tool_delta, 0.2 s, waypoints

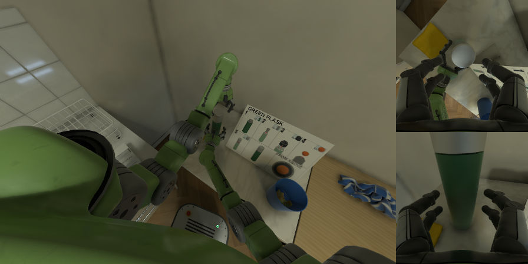R 116 698 512, 29 25 93, 96 0 -29, 83, tips 19 -49 147, 18 50 147, -18 49 146, -18 -50 147. L 118 513 505, 4 100 6, 97 -5 22, 74, tips 19 45 146, 18 -45 146, -18 -45 147, -18 45 147. Base. Camera 780, 0 82 57, 100 0 0

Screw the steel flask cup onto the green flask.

R497500477500500500501t500501500i500500499m500500500r500500500 L463492487488512500501t500500500i500499500m500500500r500501500 B500500500
